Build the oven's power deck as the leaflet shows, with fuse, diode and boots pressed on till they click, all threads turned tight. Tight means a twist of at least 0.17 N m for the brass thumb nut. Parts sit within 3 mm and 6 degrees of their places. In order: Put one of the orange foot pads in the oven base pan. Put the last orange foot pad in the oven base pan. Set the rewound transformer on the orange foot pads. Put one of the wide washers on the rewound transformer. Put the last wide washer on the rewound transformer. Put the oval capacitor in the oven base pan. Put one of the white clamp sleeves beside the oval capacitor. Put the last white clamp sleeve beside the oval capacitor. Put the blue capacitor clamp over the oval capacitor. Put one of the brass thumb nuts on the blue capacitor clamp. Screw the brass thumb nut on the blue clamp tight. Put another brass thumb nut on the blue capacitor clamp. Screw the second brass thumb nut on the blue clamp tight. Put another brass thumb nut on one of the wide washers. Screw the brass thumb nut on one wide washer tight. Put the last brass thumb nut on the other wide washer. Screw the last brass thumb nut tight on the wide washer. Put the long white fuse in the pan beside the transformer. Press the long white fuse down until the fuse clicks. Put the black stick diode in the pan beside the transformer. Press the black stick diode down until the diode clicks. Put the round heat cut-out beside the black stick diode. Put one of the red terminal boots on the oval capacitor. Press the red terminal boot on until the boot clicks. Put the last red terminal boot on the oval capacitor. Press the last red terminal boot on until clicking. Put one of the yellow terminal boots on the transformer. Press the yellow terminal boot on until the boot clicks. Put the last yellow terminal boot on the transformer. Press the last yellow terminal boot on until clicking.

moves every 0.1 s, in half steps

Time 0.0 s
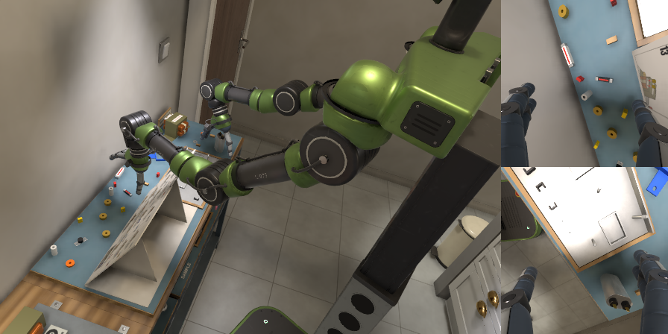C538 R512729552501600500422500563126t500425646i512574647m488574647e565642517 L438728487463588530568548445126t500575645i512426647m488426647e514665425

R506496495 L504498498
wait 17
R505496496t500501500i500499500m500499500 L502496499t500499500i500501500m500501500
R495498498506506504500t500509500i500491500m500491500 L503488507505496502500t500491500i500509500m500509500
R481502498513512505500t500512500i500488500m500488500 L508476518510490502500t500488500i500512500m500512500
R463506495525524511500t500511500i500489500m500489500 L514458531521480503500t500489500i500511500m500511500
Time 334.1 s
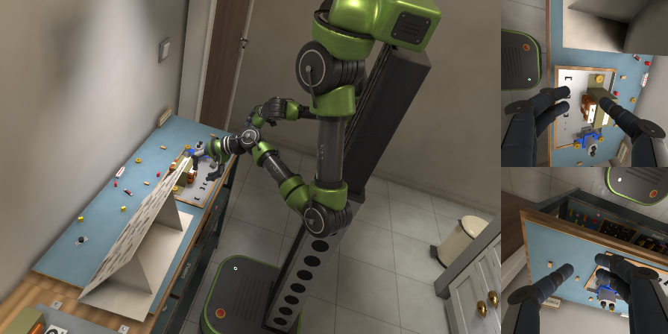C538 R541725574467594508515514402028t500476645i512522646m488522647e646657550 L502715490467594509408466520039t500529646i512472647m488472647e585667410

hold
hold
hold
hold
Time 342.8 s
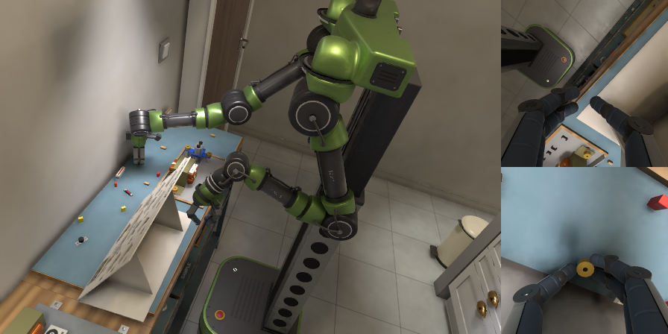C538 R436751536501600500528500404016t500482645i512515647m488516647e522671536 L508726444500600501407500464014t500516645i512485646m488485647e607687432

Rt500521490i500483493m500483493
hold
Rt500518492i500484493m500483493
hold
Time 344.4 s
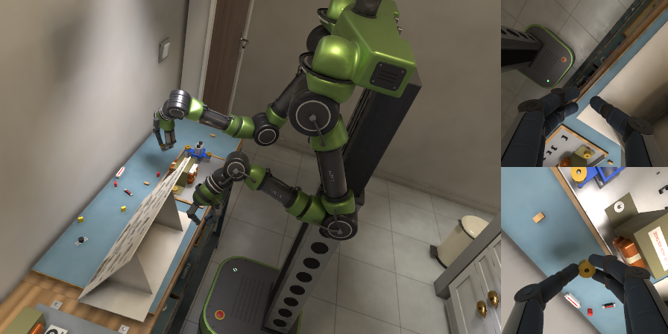C538 R462727536502600500578499437012t500485644i512514646m488516647e553693541 L508726444500600501407500464014t500516645i512485646m488485647e607687432

R644490507500408500500
R638524507500426502500
R622558509498446502500t500517493m500482492
R590582507498468502500
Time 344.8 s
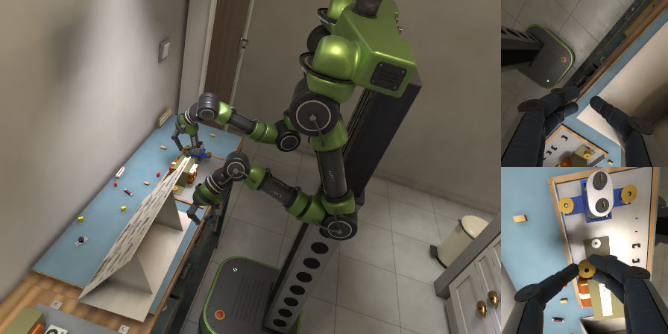C538 R483731537501600501596499471012t500485644i512514646m488516646e577699547 L508726444500600501407500464014t500516645i512485646m488485647e607687432

R556590504
R528578500
R512560500
R504536500
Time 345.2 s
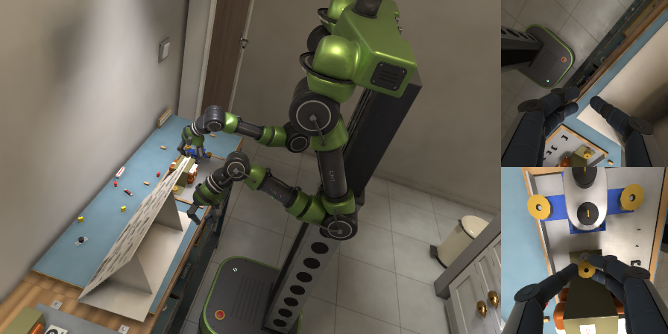C538 R487742537500600500597500475013t500485644i512514646m488515646e588700549 L508726444500600501407500464014t500516645i512485646m488485647e607687432

R502518500
hold
hold
hold
R502502502
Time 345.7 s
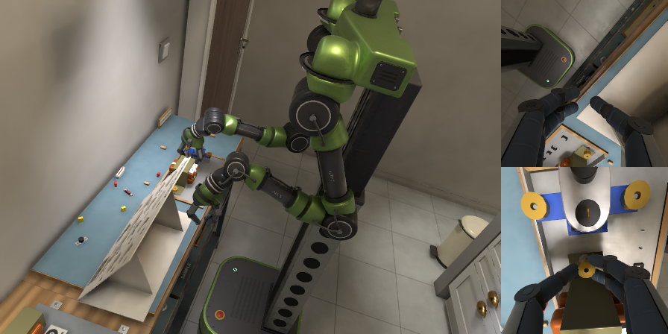C538 R488744537501600500597499475013t500485644i512514646m488515646e588700549 L508726444500600501407500464014t500516645i512485646m488485647e607687432

R502504502502500502500
R502506504
R502506502
R502506500
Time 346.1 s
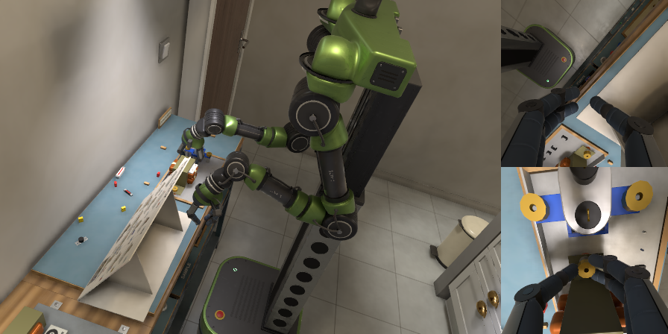C538 R488745538500600501597500475013t500485644i512514646m488515646e589700549 L508726444500600501407500464014t500516645i512485646m488485647e607687432

R502508500
R502508500
R502508500
hold
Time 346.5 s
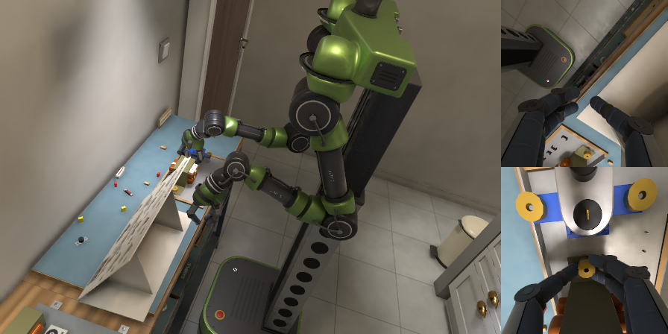C538 R488746538500600501597501475012t500485644i512514646m488515646e589700549 L508726444500600501407500464014t500516645i512485646m488485647e607687432

hold
hold
hold
R502500500500516500500t500517493i500486495m500484494
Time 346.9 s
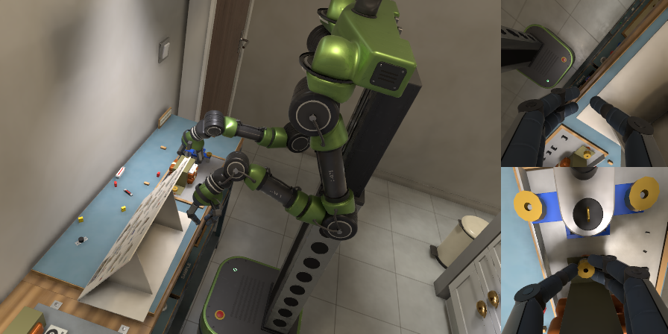C538 R488747538500600501597500475013t500484645i512513646m488515646e589700549 L508726444500600501407500464014t500516645i512485646m488485647e607687432

R502500500500532500500
R502500500500542500500t500516493i500488495m500485494
R502500500500544500500t500512496i500491497m500489496
R502500500500532500500t500504499i500497499m500496499
